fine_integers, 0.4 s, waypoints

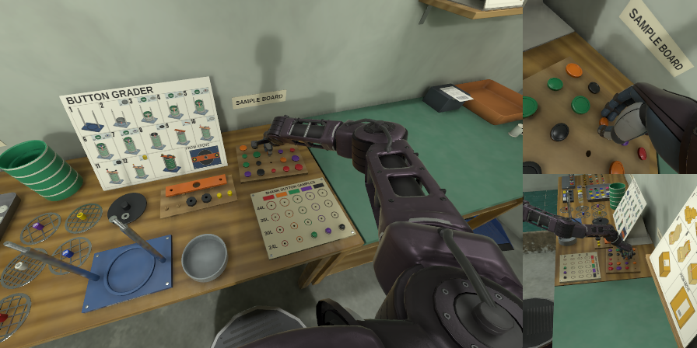R 639 -246 27, 0 0 -100, 98 -18 0, 13, tips 12 27 104, 20 52 106, 6 53 105, -8 33 56, -18 33 50. Base. Head -20 51. Camera 123 -29 582, 59 -21 -78, -34 -94 0
63853,-24590,2689,24092,20136,-56,1317,1239,2698,10431,2012,5236,10559,552,5315,10513,-818,3345,5556,-1822,3316,5034,0,0,0,-3503,8893

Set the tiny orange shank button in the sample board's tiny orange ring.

63847,-24641,2210,24078,20127,-46,0,1287,2836,10395,2013,4527,10564,555,4801,10484,-819,3345,5561,-1801,3318,4999,2,2,0,-3481,8894
